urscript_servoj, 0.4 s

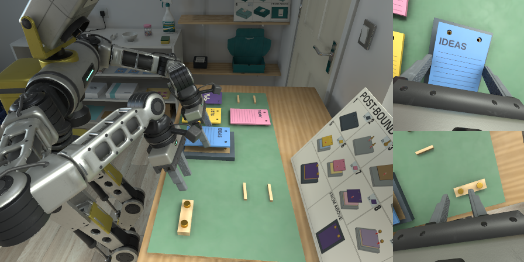R joints 103 77 -93 132 -100 88 68, 382 -301 122, 33 -8 -94, -23 -97 0, 40. L joints 72 8 -72 97 -128 100 71, 460 -40 66, 37 -5 -93, -14 -99 0, 104. Torso joints 406. Base. Camera 394 -793 615, 3 81 -58, 100 -5 -2
servoj([1.7976, 1.3502, -1.6173, 2.3064, -1.7398, 1.5352, 1.1881]) # right
rq_move(163) # right
servoj([1.2567, 0.1403, -1.2631, 1.6934, -2.2350, 1.7442, 1.2366]) # left
rq_move(14) # left
set_torso([0.406])
set_base([0.000, 0.000, 0.0000])

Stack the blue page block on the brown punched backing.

servoj([1.2490, 0.1467, -1.2676, 1.6938, -2.2418, 1.7346, 1.2326]) # left
rq_move(37) # left
